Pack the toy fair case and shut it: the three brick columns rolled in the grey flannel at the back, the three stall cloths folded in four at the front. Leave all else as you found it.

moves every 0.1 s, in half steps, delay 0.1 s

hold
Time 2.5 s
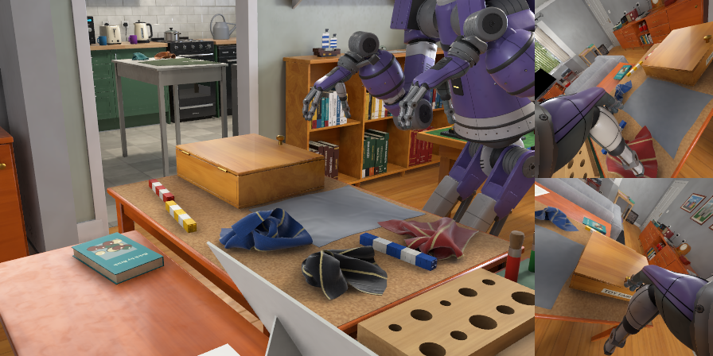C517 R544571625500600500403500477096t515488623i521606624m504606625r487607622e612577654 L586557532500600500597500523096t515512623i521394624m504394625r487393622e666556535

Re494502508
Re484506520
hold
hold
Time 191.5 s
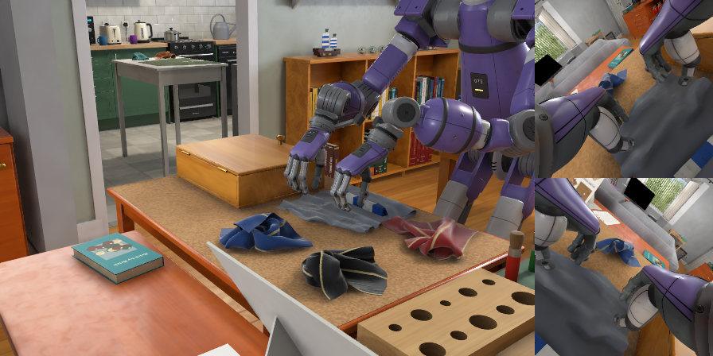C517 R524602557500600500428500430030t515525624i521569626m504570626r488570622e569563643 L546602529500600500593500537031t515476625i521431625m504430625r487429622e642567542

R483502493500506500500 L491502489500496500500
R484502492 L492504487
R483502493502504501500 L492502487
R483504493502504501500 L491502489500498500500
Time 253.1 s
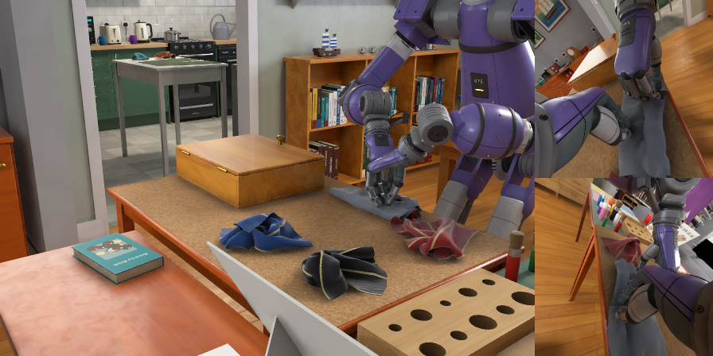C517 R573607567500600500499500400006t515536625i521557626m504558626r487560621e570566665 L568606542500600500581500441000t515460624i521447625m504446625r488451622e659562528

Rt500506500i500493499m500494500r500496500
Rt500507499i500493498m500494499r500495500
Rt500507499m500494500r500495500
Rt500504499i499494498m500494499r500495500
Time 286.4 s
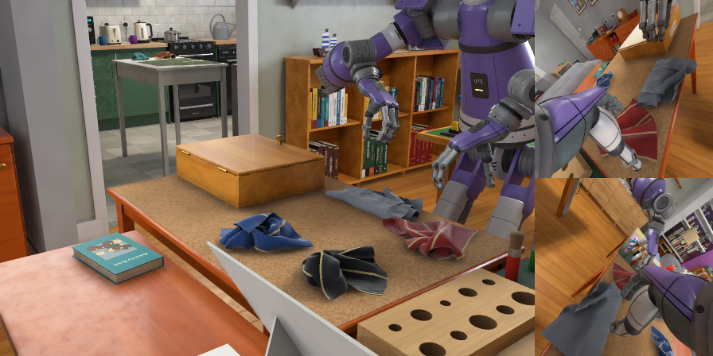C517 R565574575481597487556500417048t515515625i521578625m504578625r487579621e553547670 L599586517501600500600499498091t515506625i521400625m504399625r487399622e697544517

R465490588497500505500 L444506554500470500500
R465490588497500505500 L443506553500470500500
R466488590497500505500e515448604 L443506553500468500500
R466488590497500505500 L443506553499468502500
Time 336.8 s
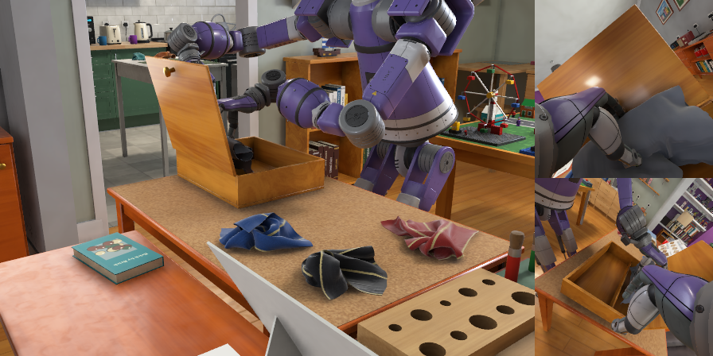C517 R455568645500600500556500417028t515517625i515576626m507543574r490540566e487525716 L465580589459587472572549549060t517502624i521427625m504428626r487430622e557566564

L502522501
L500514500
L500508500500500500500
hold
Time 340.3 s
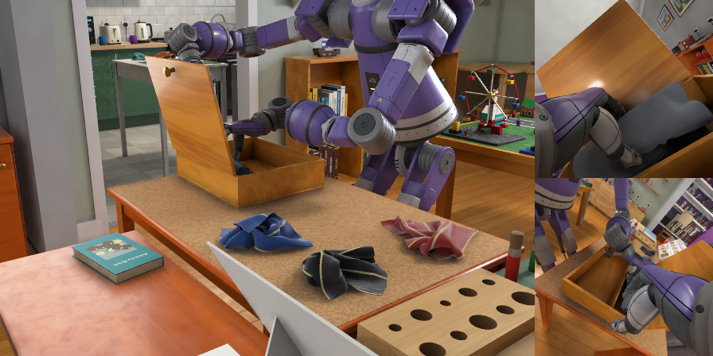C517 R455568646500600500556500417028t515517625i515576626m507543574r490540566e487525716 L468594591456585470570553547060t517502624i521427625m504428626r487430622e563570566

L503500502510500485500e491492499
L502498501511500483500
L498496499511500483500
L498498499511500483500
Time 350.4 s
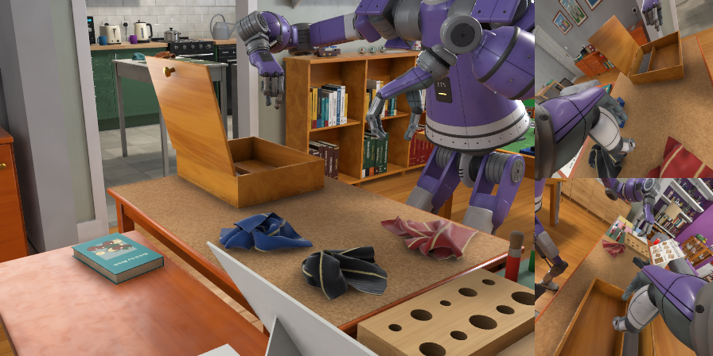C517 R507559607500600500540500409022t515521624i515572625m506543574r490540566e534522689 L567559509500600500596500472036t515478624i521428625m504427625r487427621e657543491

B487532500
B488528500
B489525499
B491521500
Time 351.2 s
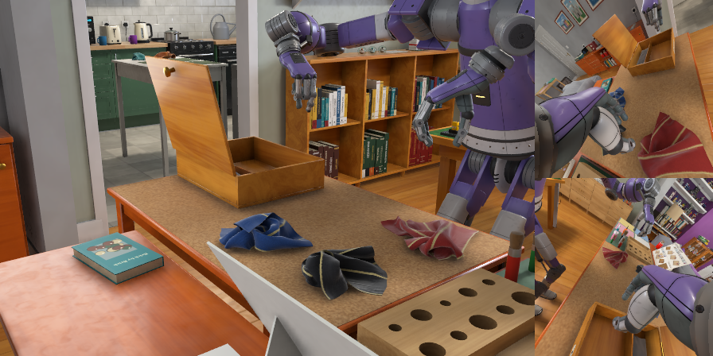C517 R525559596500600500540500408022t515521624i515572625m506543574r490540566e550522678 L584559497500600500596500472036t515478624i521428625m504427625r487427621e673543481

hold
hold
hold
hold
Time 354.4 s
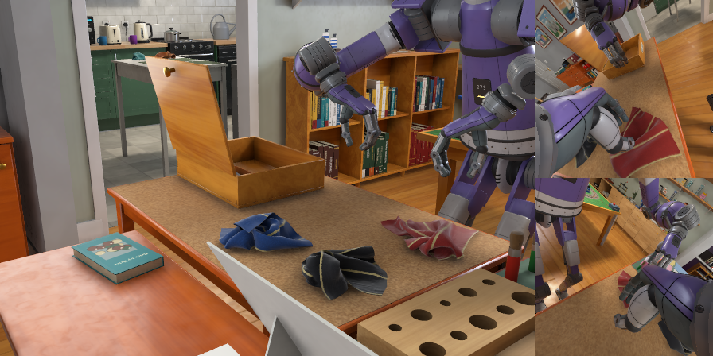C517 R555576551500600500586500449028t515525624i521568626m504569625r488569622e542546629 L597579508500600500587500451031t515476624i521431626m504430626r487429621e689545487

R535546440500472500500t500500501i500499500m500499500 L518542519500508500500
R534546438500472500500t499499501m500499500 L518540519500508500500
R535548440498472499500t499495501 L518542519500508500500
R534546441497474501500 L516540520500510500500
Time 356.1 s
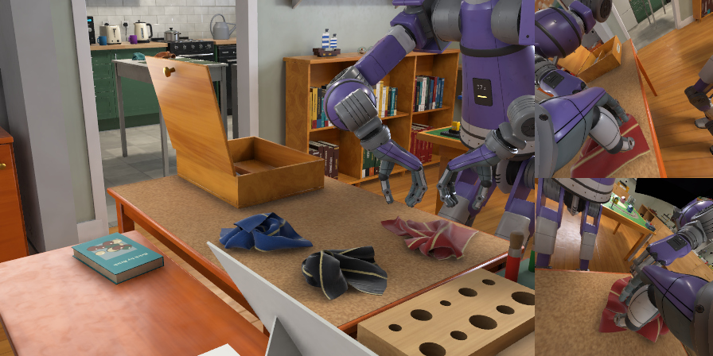C517 R571599523500600500600500491025t515527624i521566626m504567625r488568622e554549594 L605599517500600500580500440031t515476624i521431626m504430626r487429621e695548492

R500528500 L498528499
R500532500 L498530499
R500532500 L500530500
R499528502 L500528500
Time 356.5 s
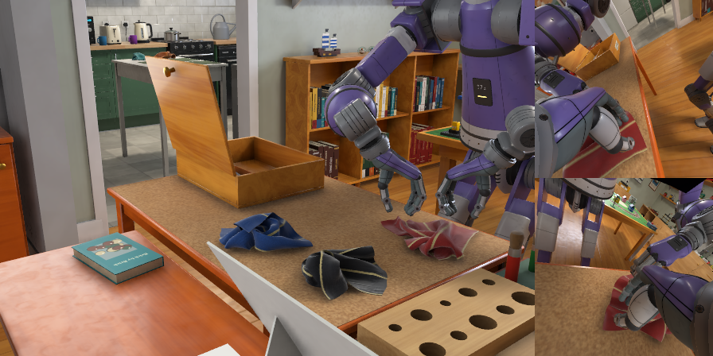C517 R571605523500600500600500492025t515527624i521566626m504567625r488568622e555551593 L605605517500600500580500440031t515476624i521431626m504430626r487429621e695550494

R499524502497500501500 L500524500
R500520500 L500522500500498500500
R500516500500500500500 L500518500
R502512501 L500514500
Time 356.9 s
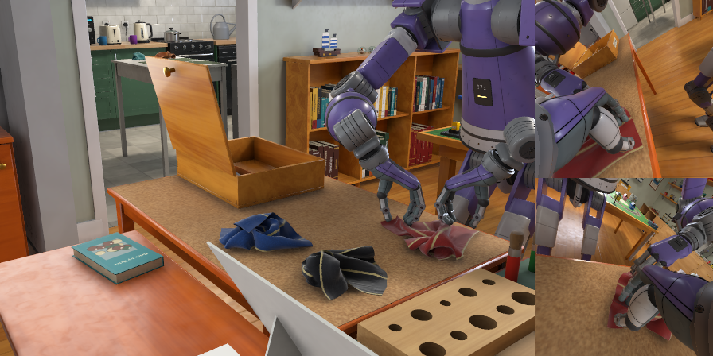C517 R571609524500600499600500492025t515527624i521566626m504567625r488568622e557552593 L605609517500600500580500440031t515476624i521431626m504430626r487429621e695552496

R500510500 L500508500e502508508
L500504500
R500502500
hold
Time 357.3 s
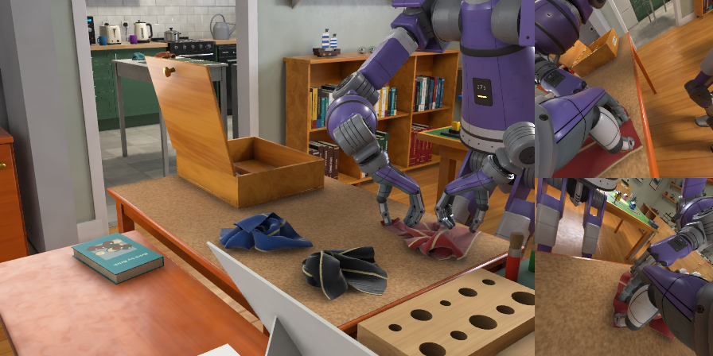C517 R571611524500600500600500492025t515527624i521566626m504567625r488568622e557552593 L605611517500600500580500440031t515476624i521431626m504430626r487429621e695553497

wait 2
R500502500i501501499 L500502500i500499500
hold
R500504500 L500504500
R500504500
Ri500500501 Li500499500
R500506500
Ri499500501 L500506500
Lm500499500
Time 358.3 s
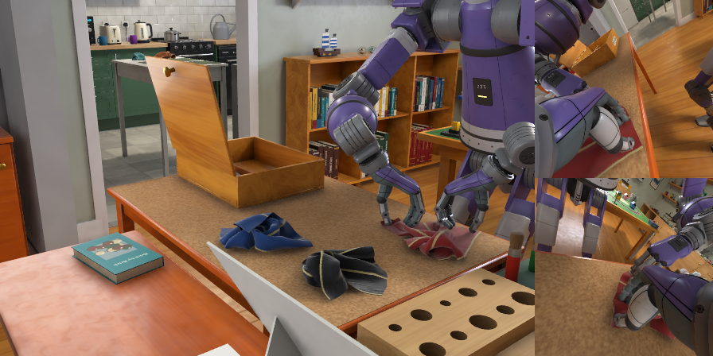C517 R571611524500600500600500492025t515527624i521566625m504566625r488568622e557552593 L605611517500600500580500440031t515476624i521430625m504430625r487429621e695553497

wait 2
Rt500504500i500496500m500496500r500495500 L501504498t500496500i500503500m500504500r500503500
R500504500i500495500m500495500r500494500 Lt500495500i500504500m500505500r500504500
Rt500505500i500495500m500495500r500494500 Lm500505500r500504500
Rt500504500i500494500m500495500r500494500 Lt500495500i500504500m500505500r500504500
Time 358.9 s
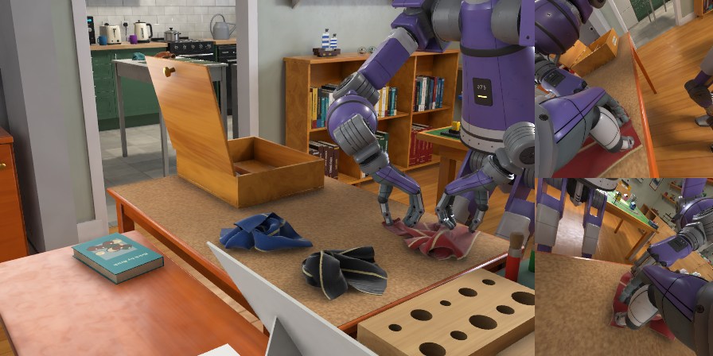C517 R572611524500600500600500492017t515530624i521562626m504562625r488562622e557552593 L605611517500600500580500440024t515473624i521434625m504434625r487433621e695553497

Rt500504500i500494500m500495500r500494500 Lt500495500i500504500m500505500r500504500
R497506501t500504500i500494500m500495500r500494500 Li500504500m500505500r500504500
Rt500504500i500494500m500494500r500494499 Lt500495500i500505500m500505500r500504500
R497506501t500504500i500493500m500494500r500494499 Lt500495500i500505500m500505500r500504500
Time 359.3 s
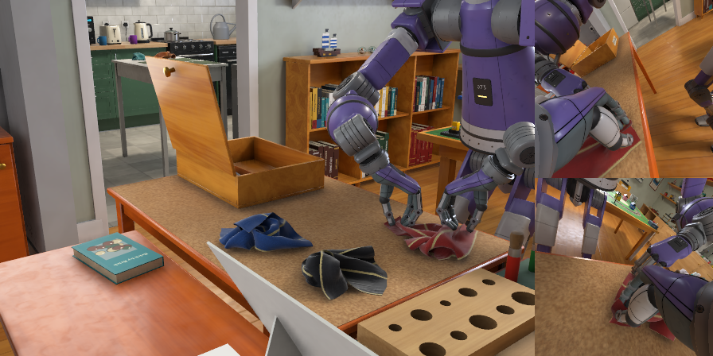C517 R572611524501600500600499492008t515534624i521557626m504556626r488555622e557552593 L605611517500600500580500440016t515469625i521437626m504440625r487437621e695553497

R497506501t500505500i500498499m500494499r500494500 L500506500t500495500i500506500m500505500r500504500
Rt500505500m500494499 Lt500495500i500507500m500505500r500504500
Rt500505500m500494500r500495500 Lt500495500i500502500m500506500r500504500
R497504501t500506500m500495500 L503506499t500495500i500501499m500506500r500504500
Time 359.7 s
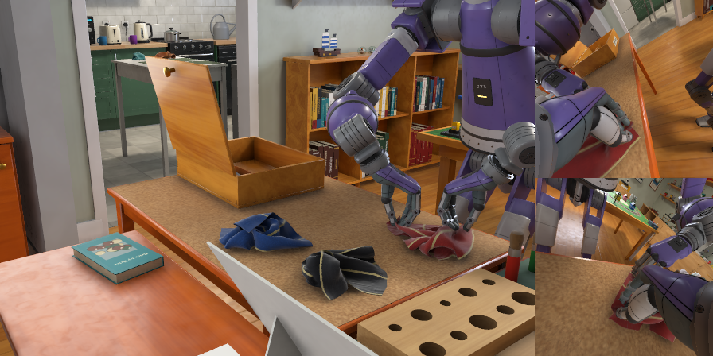C517 R572611524501600500600499492000t515538625i521556626m504551626r488549622e557552593 L604611517499600500580501440005t515463625i521440627m504446626r487442621e695553497

R497504501t500507500 Lt500495500m500506500r500504500
Rt500508499m501499499 Lt500494500i500501499m500505500r500504500
R497506501t501512496i500493498m501494497 L501504498t500493499r500504500
Rt502523490i499486495m501490495 Lt500492499m500502499r500505500
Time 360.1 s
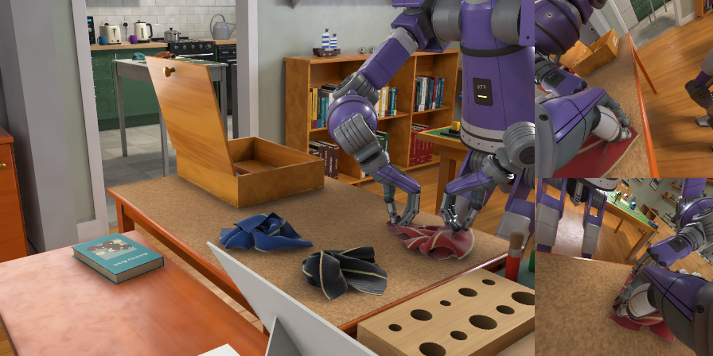C517 R572611524500600499600500492000t515540626i521557626m504551627r488547622e557552593 L605611517500600500580500440000t515460626i521440625m504450627r487447621e695553497

Rt504533483i498480492m501487493 Lt501490496i500505498m501505497r500505500
Rt504534483i498481492 Lt502478491i500511497m501508496r500504500
Lt504469484i499516494m501512494
Lt503469484i499515494m501513494
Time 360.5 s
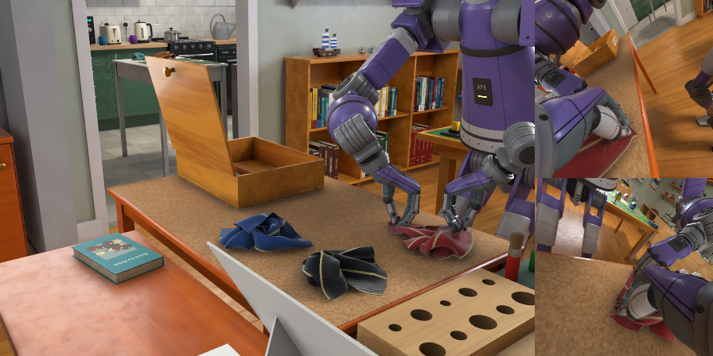C517 R572611523500600499600500492000t514541625i516556625m504550626r488547622e557552593 L605611517500600500580500440000t516456624i521443625m503451626r487452621e695553497

hold
hold
Ri503481492 L503506499
hold
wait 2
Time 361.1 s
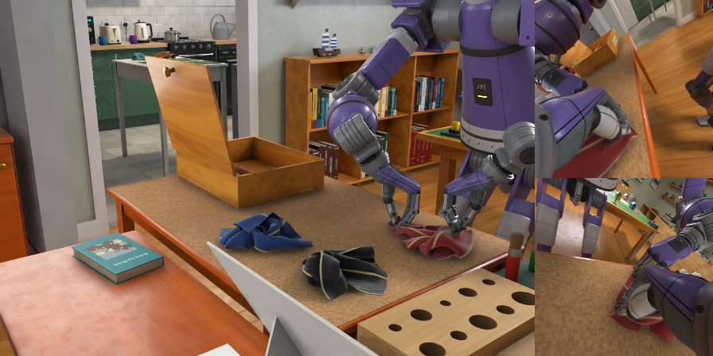C517 R572611523500600499600500492000t515541625i517556626m504550626r488547622e557552593 L604611517499600500580500440000t517455624i521444625m505451626r487452621e695553497

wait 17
R497502501 L502500501
R497498501 L502496501
R499490502502502501500 L502488501501498498500
R499482502m501487493 L502480501
R499478502 L500478500500496500500
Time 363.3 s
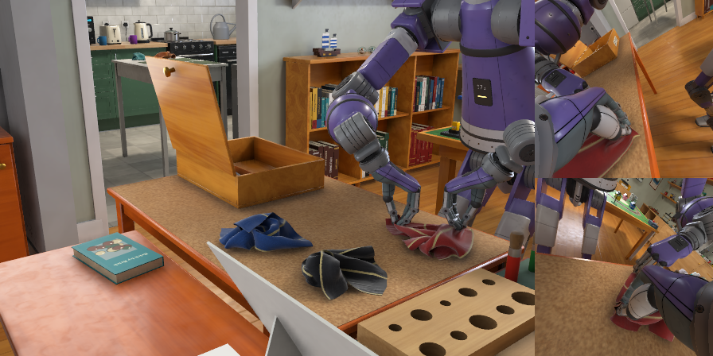C517 R572609524500600500600500491000t515541625i517556625m503550627r488547622e557552593 L605609517500600500581500441000t517455624i521444625m505451627r487452621e695552496

R500478500500502500500 L501478498500496500500
R498478499 L500478500
R498478499500502500500 L500480500501498498500
R498482499 L500484500500496500500
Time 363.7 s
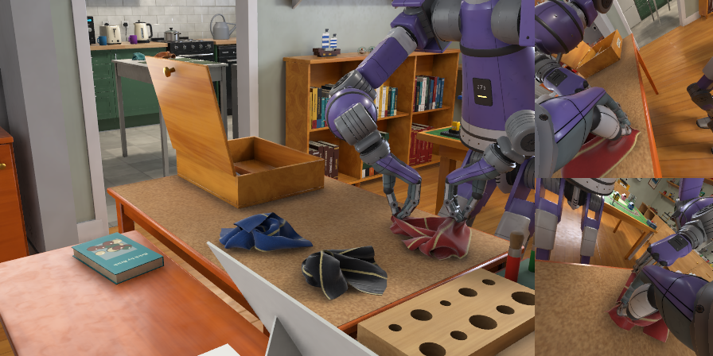C517 R571604524500600500600500490000t514541625i516556625m501550626r488547621e555551594 L605604517500600500582500443000t517455624i521444625m505451627r487452621e696551495

R500488500 L500488500
hold
L500498500
hold
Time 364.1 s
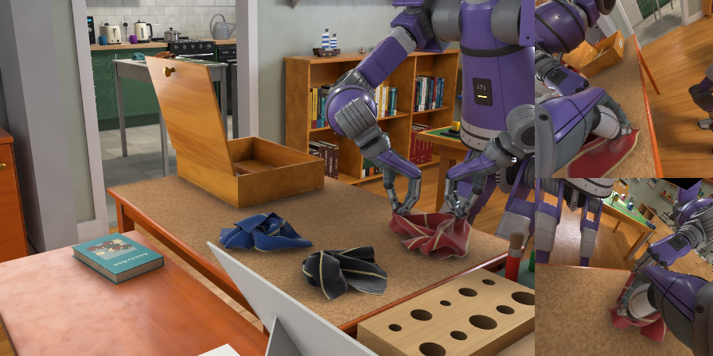C517 R571603524500600500599500490000t514541625i516556625m501550626r488547621e555551594 L604602517500600500583500444000t517455624i521444625m505451627r487452621e696550494

R500500500
R499498502500502500500 L500498500
R498488503500506500500 L498488499
R496478507500510500500 L493478496501502498500
R492464509500516500500 L487464494501504498500
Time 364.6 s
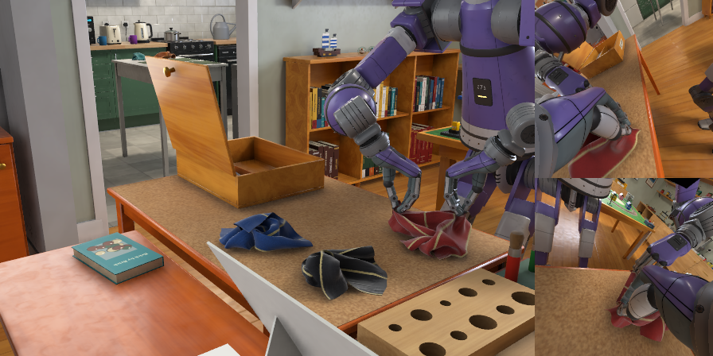C517 R571600524500600500599500486000t514541625i516556625m501550626r488547621e554551596 L604600517500600500583500444000t517455624i521444625m505451627r487452621e695549493

R491454511500520500500 L483454493500504500500
R489448512500522500500 L483448493500504500500
R491446513500524500500 L483448493500504500500
R489448512501524498500 L481448492500504500500
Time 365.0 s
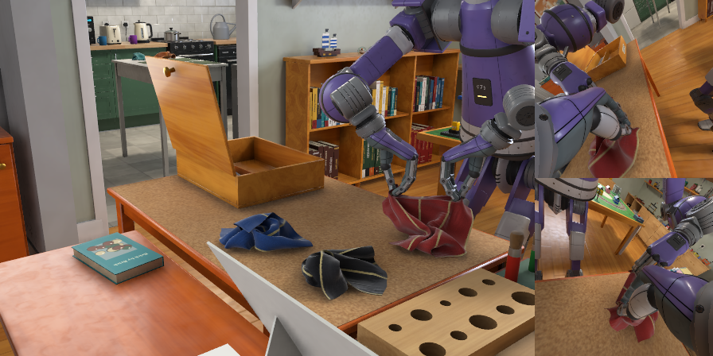C517 R569590527499600500596500471000t514541625i516556625m502550626r488547621e550550602 L600590515501600500581500441000t517455624i521444625m505451627r487452621e691548490

R488448514501524498500 L481448492500506500500
R489450517500522500500 L481450497500506500500
R491450521500522500500 L480450501500506500500
R491452525500522500500 L478452507500510500500
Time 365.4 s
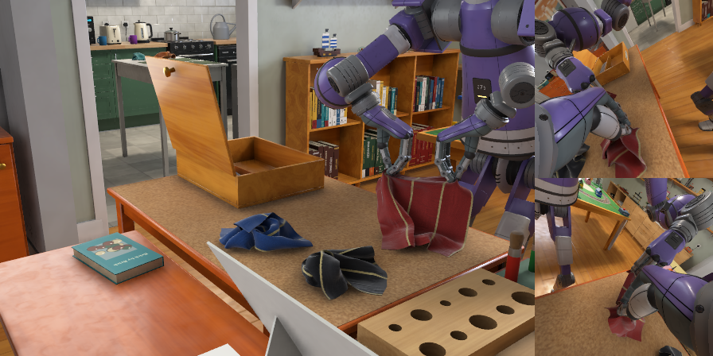C517 R567579530500600500590500456000t514541625i516556625m502550626r488547621e546548608 L596579515500600500578500438000t517455624i521444625m505451627r487452621e684547486

R490454529500522500500e479488539 L478454512500512500500
R492456533500522500500 L476456515500512500500
R491456535500522500500 L476454518500512500500
R493456536501522498500 L476454518500512500500
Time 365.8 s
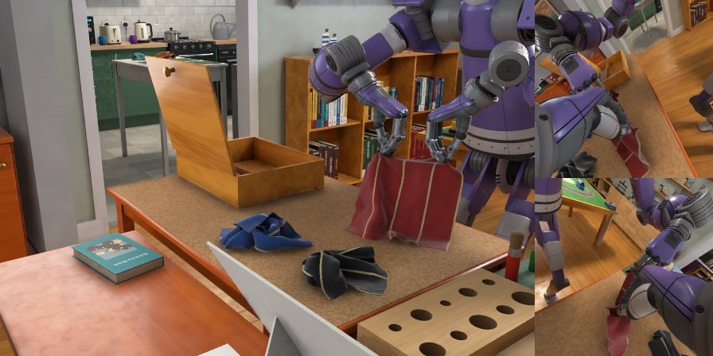C517 R565570536499600500582500442000t514541625i516556625m502549626r488546621e542546617 L591570517500600500573500431000t517455624i521444625m505451627r487452621e674548484

R492456533501522498500 L477456516500514500500
R492456533500520500500 L477458516500514500500
R491456535500522500500 L476456518500512500500
R493456536500522500500 L476454518500512500500
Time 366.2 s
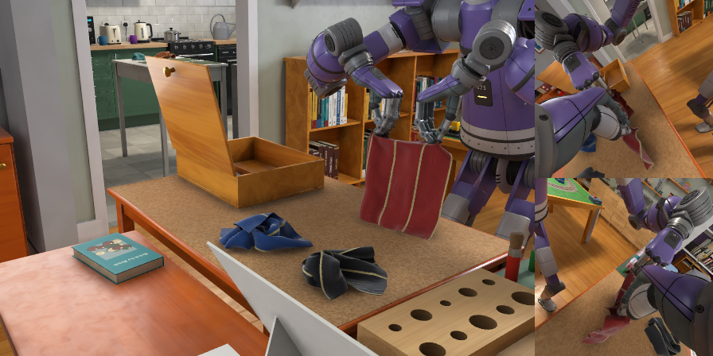C517 R564561544500600500572500430000t514541625i516556625m502549626r488546621e540544624 L587561521500600500566500425000t517455624i521444625m505451627r487452621e662547482

R493456536501522498500 L478456519501514498500
R492456533500520500500 L479456517501514498500
R492456533502520501500 L477456516500512500500
R494464527502518501500 L481464514500510500500m500512493
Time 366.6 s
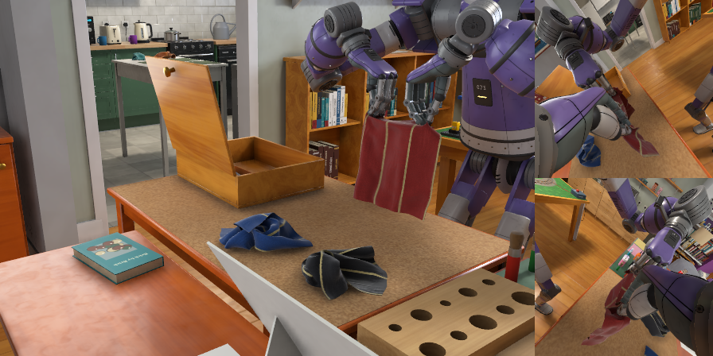C517 R562551551500600500561500421000t514542625i516556625m502549626r488546621e538540631 L582551525501600500558500419000t517455624i521444625m505451627r487452621e649545482

R494474520501514498500 L486476510500506500500
R498488511 L494486506500504500500i499515494
R498496503500502500500 Lr500501500
hold
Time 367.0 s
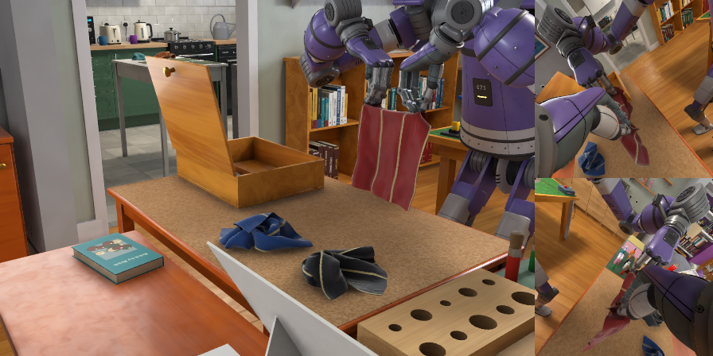C517 R562548553500600500556500417000t514542625i516556625m502549626r488546621e537538634 L580548526501600500556500417000t517454624i522443625m502452626r487452621e645543482

R500500500
hold
hold
hold
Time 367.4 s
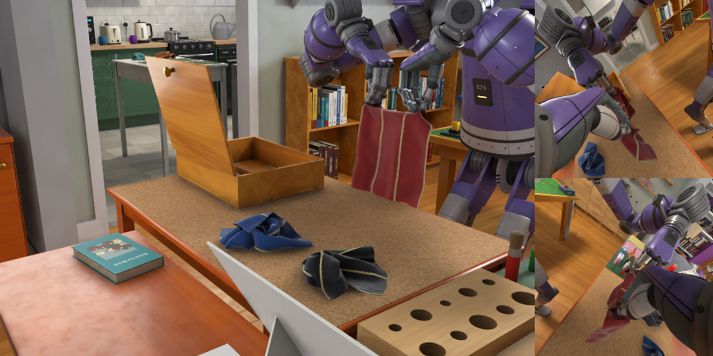C517 R562548553500600500556500417000t514542625i516556625m502549626r488546621e537538634 L580548526501600500556500417000t517454624i522443625m502452626r487453621e645543482

hold
hold
hold
hold
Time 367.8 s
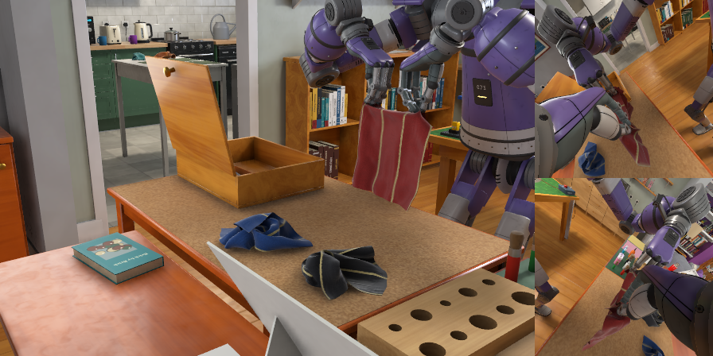C517 R562548553500600500556500417000t514542625i516556625m502549626r488546621e537538634 L580548526501600500556500417000t517454624i522443625m502452626r487453621e645543482

hold
hold
hold
hold
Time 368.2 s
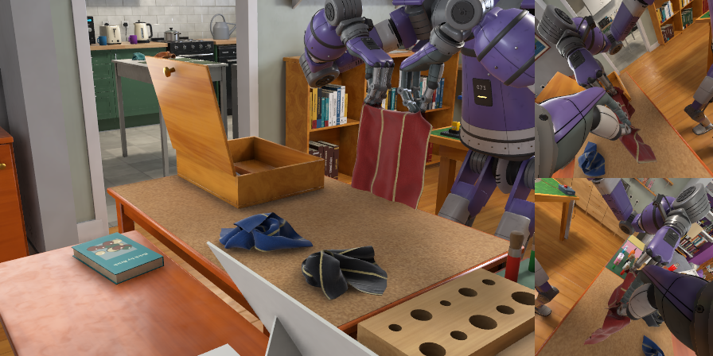C517 R562548553500600500556500417000t514542625i516556625m502549626r488546621e537538634 L580548526501600500556500417000t517454624i522443625m502452626r487453621e645543482

hold
hold
hold
hold
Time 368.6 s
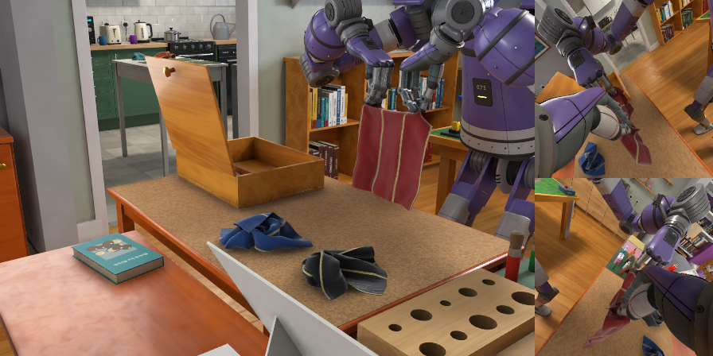C517 R562548553500600500556500417000t514542625i516556625m502549626r488546621e537538634 L580548526501600500556500417000t517454624i522443625m502452626r487453621e645543482

hold
hold
hold
hold
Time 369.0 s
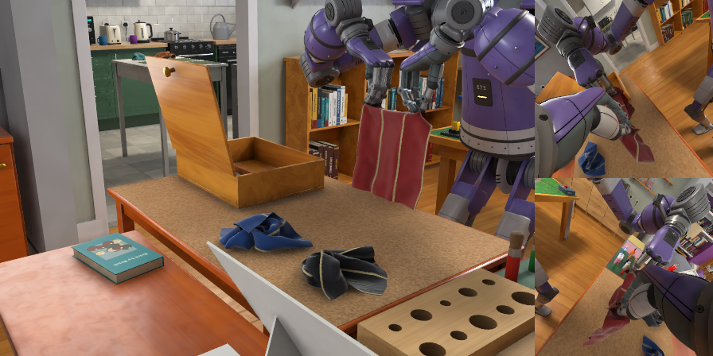C517 R562548553500600500556500417000t514542625i516556625m502549626r488546621e537538634 L580548526501600500556500417000t517454624i522443625m502452626r487453621e645543482

hold
hold
hold
hold
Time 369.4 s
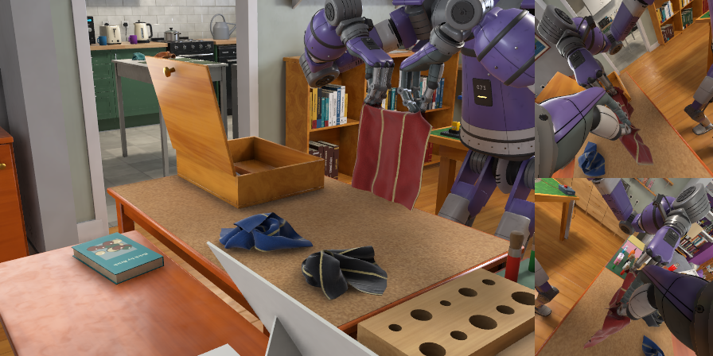C517 R562548553500600500556500417000t514542625i516556625m502549626r488546621e537538634 L580548526501600500556500417000t517454624i522443625m502452626r487453621e645543482

hold
hold
hold
R503506507 L504506505
R507514514 L508514510
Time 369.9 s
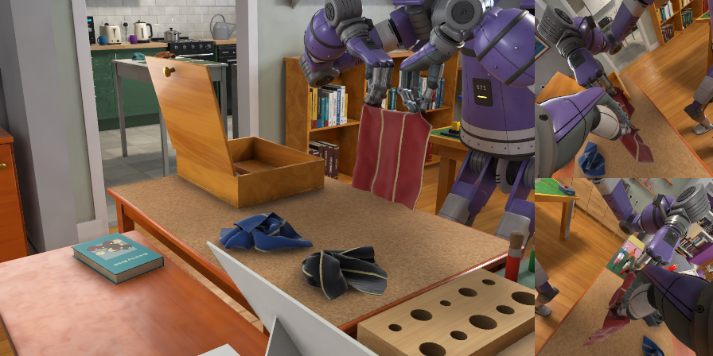C517 R562548553500600500556500417000t514542625i516556625m502549626r488546621e537538634 L580548526501600500556500417000t517454624i522443625m502452626r487453621e645543482

R512524522 L512524518
R512528522 L513528521
R503532517 L506532516
R493532507 L496532507
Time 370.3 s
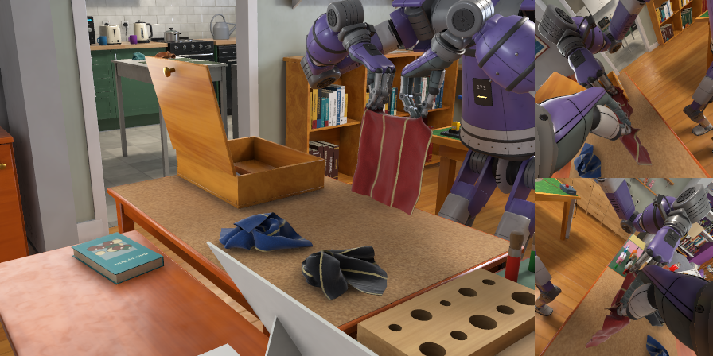C517 R564553557500600500556500417000t514542625i516556625m501550626r488546621e539541640 L582553530501600500556500417000t517454624i522443625m502452626r487453621e648547483

R481530497 L482532495
R472530488 L471530486
R466530482 L466530482499498502500
R464530481 L467530481
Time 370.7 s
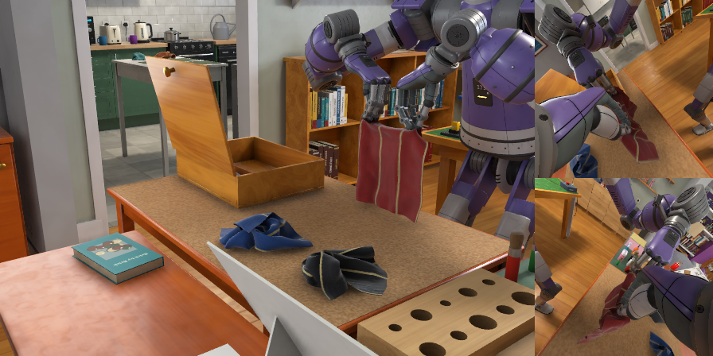C517 R560559556500600500556500417000t514542625i516556625m501550626r488546621e541543640 L578559529501600500556500417000t517454624i522443625m502452626r487453621e647549485

R464528481 L466530479
R466528479 L466526479
R466528479 L465526477
R465528477 L466526475
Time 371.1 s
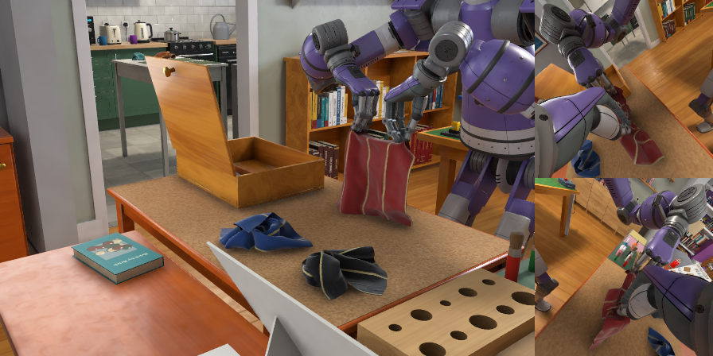C517 R553565552500600500556500417000t514542625i516556625m501550626r488546621e541545638 L571565525500600500556500417000t517454624i522443625m502452626r487453621e645550486

R465526477 L466526475
R465526477 L465526477500500500500
R464526478 L465526477
R464526478 L465526477
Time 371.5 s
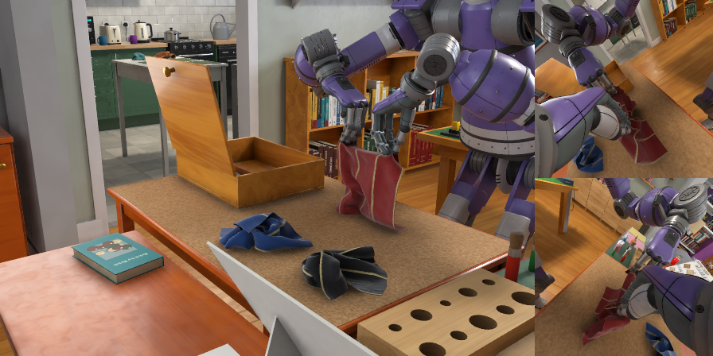C517 R546571548500600500556500417000t514542625i516556625m501550626r488546621e541546634 L564571520501600500556500417000t517454624i522443625m502452626r487453621e641551488

R465524477 L466526475
R465524477 L466524475
R463524476 L466524475
R465524477 L465524477
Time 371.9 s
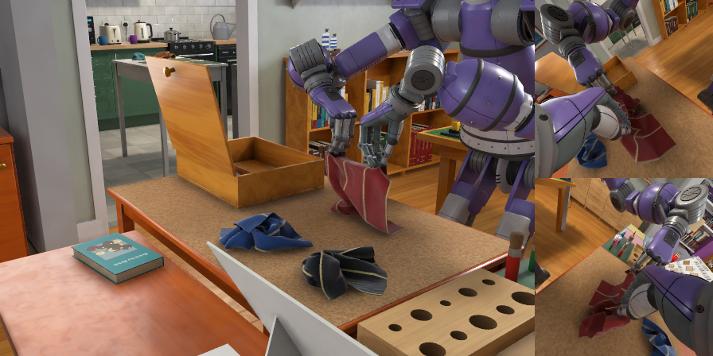C517 R539576543500600500556500417000t514542625i516556625m501550626r488546621e541546628 L557576515500600500556500417000t517454624i522443625m502452626r487453621e636550489

R465524477 L465524477
R464524478 L466522475
R465524477 L466522475
R465522477 L466522475
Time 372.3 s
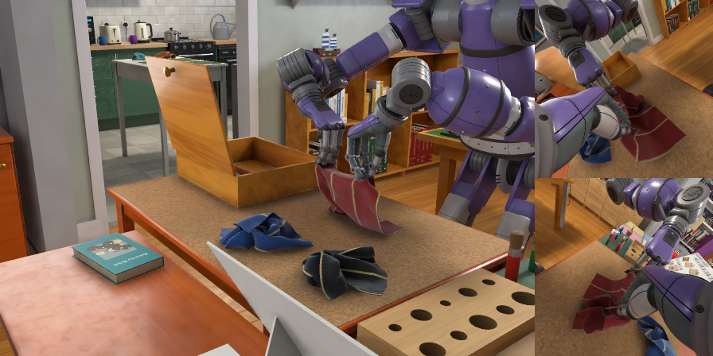C517 R532581538500600500556500417000t514542625i516556625m501550626r488546621e541546622 L550581510500600500556500417000t517454624i522443625m502452626r487453621e631549491

R472518481 L470520480
R479512488 L478514486
R487508494 L488508492
hold
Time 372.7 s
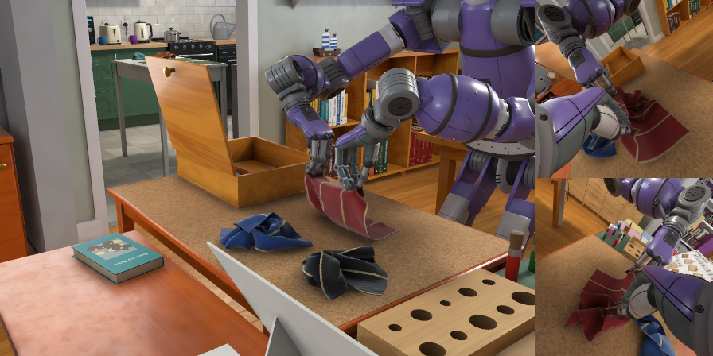C517 R527584535500600500556500417000t514542625i516556625m501550626r488546621e542545618 L545584507500600500556500417000t517454624i522443625m502452626r487453621e627548493

hold
hold
hold
hold
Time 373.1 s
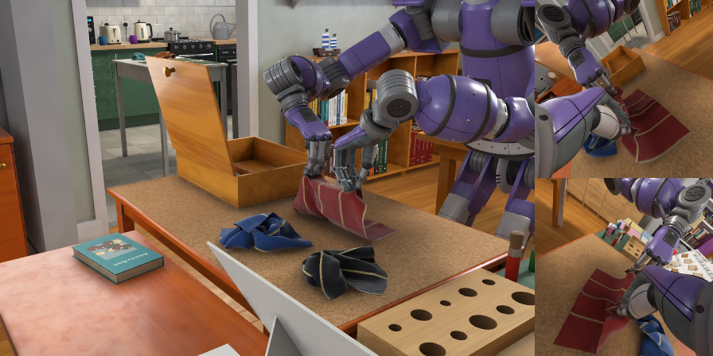C517 R526584534500600500556500417000t514542625i516556625m501550626r488546621e542545618 L545584507500600500556500417000t517454624i522443625m502452626r487453621e627548493

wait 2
R502504504500498500500 L505502503
R506508506 L509506508500498500500
R509512511500496500500 L516510513500494500500
R512514515500494500500 L519514518500492500500
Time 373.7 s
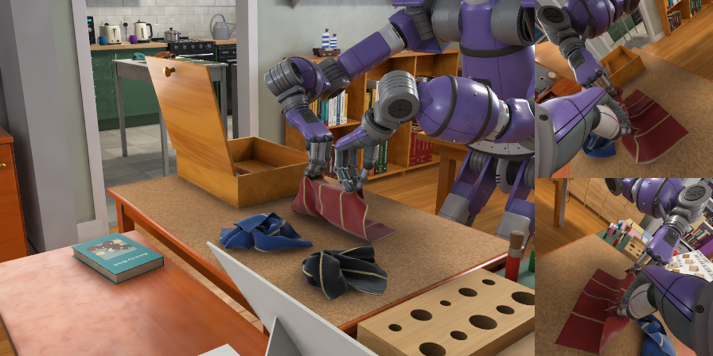C517 R527586535500600500557500418000t514542625i516556625m501550626r488546621e542546619 L546586509500600500558500418000t517454624i522443625m502452626r487453621e629550493

R515514517500492500500 L521514519500494500500
R513516516500494500500 L520516521500494500500
R513518516500494500500 L519518518500494500500
R514520514500494500500 L519520518500494500500
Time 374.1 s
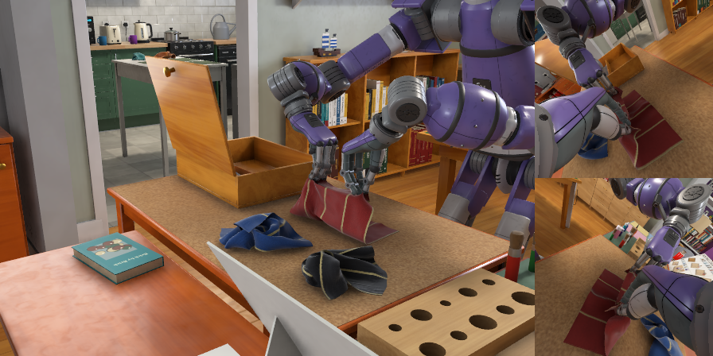C517 R530589539500600500561500421000t514542625i516556625m501550626r488546621e543548622 L550589513500600500561500421000t517454624i522443625m502452626r487453621e634554493

R513520513500494500500 L519520518500494500500
R513520513500494500500 L518520519500494500500
R512522515500494500500 L518522517500494500500
R510522514502494501500 L518522517500494500500
